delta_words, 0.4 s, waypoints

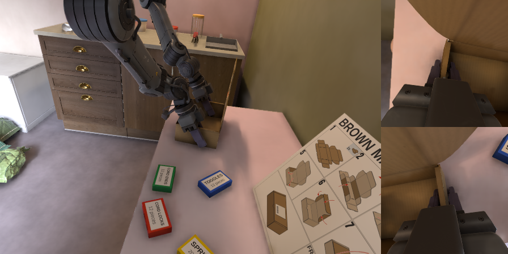R 88 454 651, 53 84 -11, -21 1 -98, 24. L 136 444 867, 55 83 -12, -21 0 -98, 24. Base. Camera 474, 5 52 85, 100 -10 0

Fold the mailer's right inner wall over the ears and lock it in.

R down 8 near 2 tipnear 1 tipright 2 close 4 L left 1 away 2 tipaway 0 close 6 B500500500
